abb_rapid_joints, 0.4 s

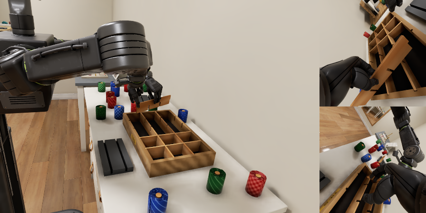R joints 116 43 -118 124 98 -33 -19, 429 -44 178, 26 0 -97, -1 100 0, 42, tips 12 12 105, 20 66 105, 5 66 105, -9 34 55, -18 33 50. L joints 91 42 -98 102 78 -45 -7, 561 84 131, 24 11 -97, -40 92 0, 0, tips 13 -33 104, 19 -45 105, 6 -45 105, -9 -35 47, -18 -35 43. Torso joints 722. Base. Camera 204 -827 488, 36 86 -36, 93 -36 9
T_ROB_R: MoveAbsJ [116.4,43.4,-117.8,124.3,97.7,-32.9,-19.0], vmax, fine, tool0;
T_ROB_R: g_MoveTo 41.8;
T_ROB_R: Set_thumb [12.4,11.8,104.5];
T_ROB_R: Set_index [20.3,66.2,105.1];
T_ROB_R: Set_middle [5.1,66.3,105.0];
T_ROB_R: Set_ring [-8.6,34.1,55.4];
T_ROB_R: Set_little [-18.2,32.8,50.0];
T_ROB_L: MoveAbsJ [91.0,41.9,-97.6,101.6,77.9,-44.9,-6.6], vmax, fine, tool0;
T_ROB_L: g_MoveTo 0.0;
T_ROB_L: Set_thumb [13.0,-33.3,103.7];
T_ROB_L: Set_index [18.9,-45.3,105.0];
T_ROB_L: Set_middle [5.5,-45.1,105.1];
T_ROB_L: Set_ring [-8.8,-35.2,47.1];
T_ROB_L: Set_little [-18.4,-35.2,42.9];
Set_torso [721.5];
Set_base [0.0,0.0,0.0];

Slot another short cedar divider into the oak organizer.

T_ROB_R: MoveAbsJ [116.5,43.5,-117.7,124.4,97.8,-32.9,-19.0], vmax, fine, tool0;
T_ROB_R: g_MoveTo 42.0;
T_ROB_R: Set_thumb [12.5,11.5,104.6];
T_ROB_R: Set_index [20.3,66.3,105.1];
T_ROB_R: Set_middle [5.5,66.8,104.5];
T_ROB_R: Set_ring [-8.6,34.1,55.5];
T_ROB_R: Set_little [-17.6,32.9,49.5];
T_ROB_L: MoveAbsJ [88.4,26.2,-94.7,92.1,89.0,-44.7,-25.3], vmax, fine, tool0;
T_ROB_L: g_MoveTo 0.5;
T_ROB_L: Set_thumb [18.8,-71.2,77.8];
T_ROB_L: Set_index [15.4,-25.2,94.0];
T_ROB_L: Set_middle [3.1,-24.2,91.2];
T_ROB_L: Set_ring [-8.5,-34.9,47.3];
T_ROB_L: Set_little [-18.1,-35.3,43.0];
Set_base [0.0,0.1,0.0];
